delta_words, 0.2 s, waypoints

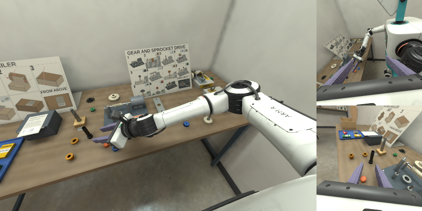R -255 444 283, -85 50 17, 20 0 98, 45. L -313 116 -20, 76 45 46, 51 2 -86, 128. Base. Head -17 43. Camera 1361, 0 69 73, 100 0 0

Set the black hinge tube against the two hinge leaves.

R left 9 down 4 away 4 L right 0 B500500500
